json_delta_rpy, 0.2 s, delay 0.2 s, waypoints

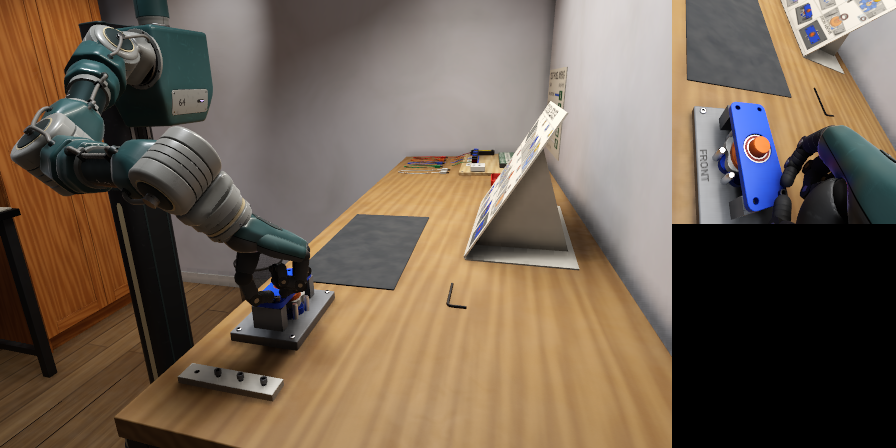R 567 -444 52, 0 0 -100, 62 78 0, 1, tips 18 34 105, 20 57 107, 7 44 65, -10 40 59, -22 40 54. Base. Camera 832 -896 318, -35 89 -30, 94 35 -6

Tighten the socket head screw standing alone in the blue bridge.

{"arm": {"position": {"x": 0.6, "y": 0.1, "z": 0.7}, "rotation": {"roll": 0.5, "pitch": 0.3, "yaw": -0.1}, "grip": 0.00, "thumb": {"thumb_x": -7.8, "thumb_y": 0.9, "thumb_z": 0.2}, "index": {"index_x": 6.9, "index_y": -3.2, "index_z": 0.4}, "middle": {"middle_x": 0.0, "middle_y": 0.2, "middle_z": 3.0}, "ring": {"ring_x": 0.0, "ring_y": 0.0, "ring_z": 2.3}, "little": {"little_x": 1.1, "little_y": -0.3, "little_z": 1.7}}, "base": {"forward": -0.4, "left": -0.5, "turn_left": 0.0}}
